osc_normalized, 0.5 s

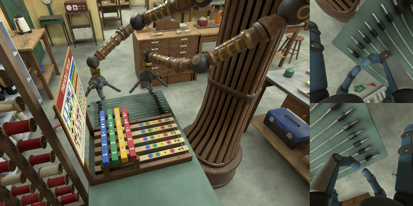R 680 -589 39, 3 6 -100, -18 -98 -7, 14, tips 0 -17 163, 144 0 159, 0 17 163, -144 0 159. L 355 -428 40, 2 5 -100, 43 90 5, 13, tips 0 17 163, 145 0 159, 0 -16 163, -145 0 159. Base. Camera 1078 470 853, -51 -58 -63, -75 66 -1

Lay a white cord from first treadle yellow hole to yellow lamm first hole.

[0.005, -0.004, -0.006, 0.005, 0.005, -0.023, 0.86, 0.000, 0.000, 0.000, 0.000, 0.000, 0.000, 0.000, 0.000, 0.000, 0.000, 0.000, 0.000, -0.020, 0.004, -0.010, 0.026, -0.005, -0.019, 0.86, 0.000, 0.000, 0.000, 0.000, 0.000, 0.000, 0.000, 0.000, 0.000, 0.000, 0.000, 0.000, 0.000, 0.000, 0.000]
